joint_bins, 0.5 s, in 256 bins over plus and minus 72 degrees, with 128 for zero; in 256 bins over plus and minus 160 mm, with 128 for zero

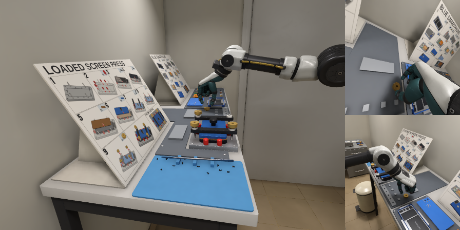R joints 58 35 45 12 -65 15, 606 -623 40, 1 -1 -100, 78 -63 1, 20, tips 15 22 125, 15 72 125, 7 43 75, -10 40 66, -22 39 60. Torso joints 273. Base. Camera 719 171 240, 5 -95 -31, -100 -4 -6

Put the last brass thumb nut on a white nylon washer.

126 127 124 128 133 129 52 128 128 128 128 128 128 128 128 128 128 128 128 128 128 128 128 128 128 128
